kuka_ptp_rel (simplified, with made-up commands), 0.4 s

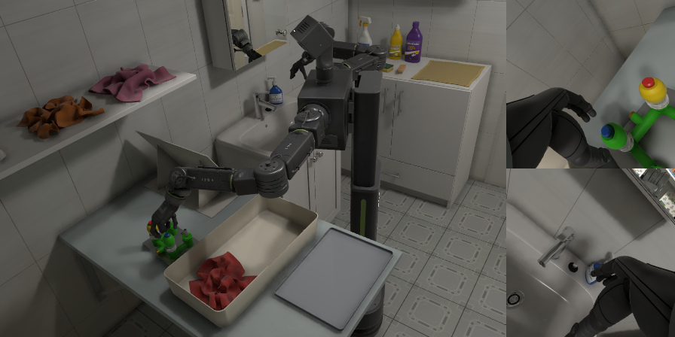R joints 92 130 -82 127 -100 64 -155, 274 -536 206, 0 0 -100, 90 -43 0, 81, tips 13 -10 103, 18 89 104, 3 90 105, -11 90 102, -24 88 86. L joints 86 85 -91 91 56 -66 66, 489 583 136, 0 1 -100, -62 -78 -1, 47, tips 12 -8 104, 20 -68 106, 6 -68 106, -8 -34 55, -18 -33 50. Torso joints 743. Base. Camera -193 1453 1038, 31 -77 -55, -95 -29 -11

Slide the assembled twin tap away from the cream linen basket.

R: PTP_REL {A1 -0.02, A2 -0.09, A3 -0.03, A4 -0.03, A5 -0.06, A6 0.00, A7 0.07}
L: PTP_REL {A1 -3.01, A2 7.17, A3 -1.30, A4 14.18, A5 -5.50, A6 -0.08, A7 8.95}
L: GRIP(45.5)
L: SET_thumb({thumb_x 0.0, thumb_y -1.0, thumb_z -0.3})
